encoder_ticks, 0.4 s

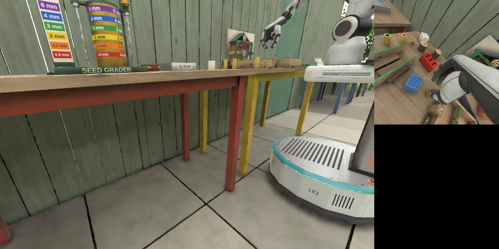R joints 28 -11 124 20 47 -69, 513 -131 964, 1 -2 -100, 99 16 1, 24, tips 21 44 176, 34 89 178, 9 89 178, -14 57 93, -30 56 84. Torso joints 399. Base. Camera -35 1263 807, 69 -64 -33, -68 -73 -2
2363,1918,3455,2279,2584,1258,24,21,44,176,34,89,178,9,89,178,-14,57,93,-30,56,84,399,0,0,2048

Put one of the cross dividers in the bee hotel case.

2348,1966,3411,2313,2712,1028,24,21,44,176,34,90,178,9,90,178,-14,56,93,-30,56,84,399,0,0,2048
